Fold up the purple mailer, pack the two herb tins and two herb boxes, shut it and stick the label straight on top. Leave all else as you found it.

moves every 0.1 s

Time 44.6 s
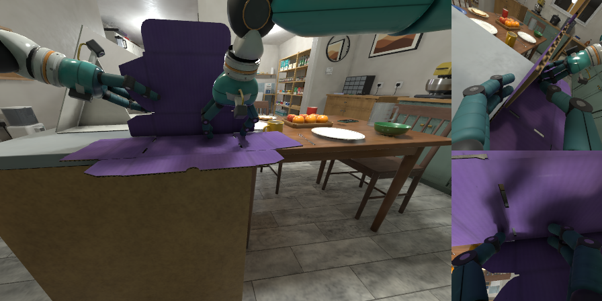C523 R500528343485586549402493483070t500456645i512543647m488543647e582475305 L456509345584538539553461424041t500530645i512473647m488470647e383504253

Ri500502501 L479505525487495503500m500502500
L474505516487494502500
L471505511486493502500m500503499
L471505510486493501500m500501499
Rt500500501 L475507507485490502500
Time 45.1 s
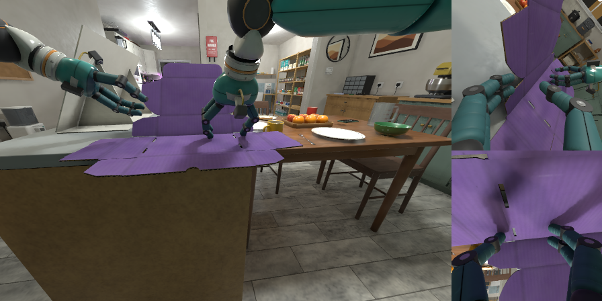C523 R500528343485586549402493483070t500456645i512543647m488543647e583475305 L442512353578551536561446443040t500530645i512472647m488472647e384495260

L481511502482485505500
R501516499496501499500 L489517499482484506500
R501516500492500498500 L497527500486487505500
R500516500490500497500 L508526503491491503500
R500515500489500497500 L522514505
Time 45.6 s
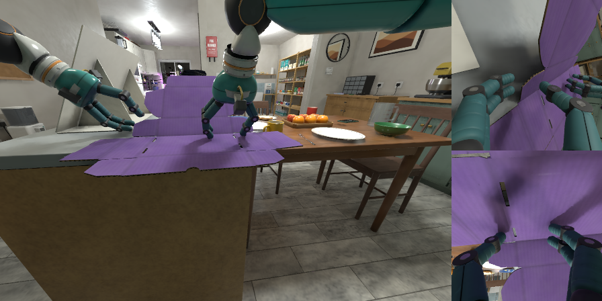C523 R500528343487589543402494483070t500456646i512543646m488543647e581474306 L438522354565566537576440475041t500530645i512472647m488472647e383492259

R501515500489500497500 L526501499502501502500
R501515500489500497500 L518491486507504504500
R500515499490499497500 L512485478510505504500
R500515498491499497500t500499500 L514482478510503503500e483491482
R501514498493500498500 L519484485508500502500
